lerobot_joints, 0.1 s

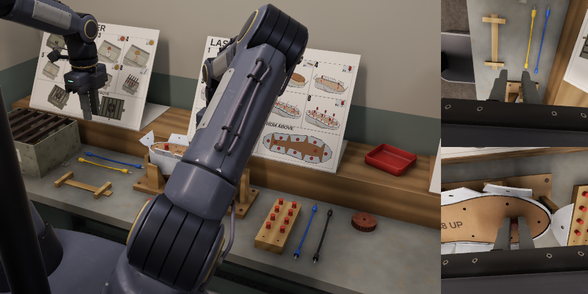R joints -8 49 16 82 -36 62 40, 527 -63 128, 0 0 -100, 1 -100 0, 11. L joints 0 25 -5 91 -20 64 -86, 485 289 199, 0 0 -100, 100 0 0, 22. Torso joints 523. Base. Camera -352 -447 689, 80 35 -49, 40 -91 1
{"right_j1.pos": -8.3, "right_j2.pos": 49.1, "right_j3.pos": 16.3, "right_j4.pos": 82.1, "right_j5.pos": -35.6, "right_j6.pos": 62.2, "right_j7.pos": 39.6, "right_grip.pos": 10, "left_j1.pos": 0.2, "left_j2.pos": 25.3, "left_j3.pos": -5.3, "left_j4.pos": 90.7, "left_j5.pos": -19.9, "left_j6.pos": 63.7, "left_j7.pos": -86.0, "left_grip.pos": 20, "t1.pos": 523.3, "forward.pos": 0.0, "left.pos": 0.0, "turn_left.pos": 0.0}

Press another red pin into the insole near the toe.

{"right_j1.pos": -8.4, "right_j2.pos": 48.6, "right_j3.pos": 16.3, "right_j4.pos": 82.1, "right_j5.pos": -35.3, "right_j6.pos": 62.9, "right_j7.pos": 39.4, "right_grip.pos": 0, "left_j1.pos": 0.1, "left_j2.pos": 25.0, "left_j3.pos": -5.3, "left_j4.pos": 90.8, "left_j5.pos": -19.9, "left_j6.pos": 63.7, "left_j7.pos": -85.9, "left_grip.pos": 20, "t1.pos": 523.0, "forward.pos": 0.1, "left.pos": 0.1, "turn_left.pos": 0.0}
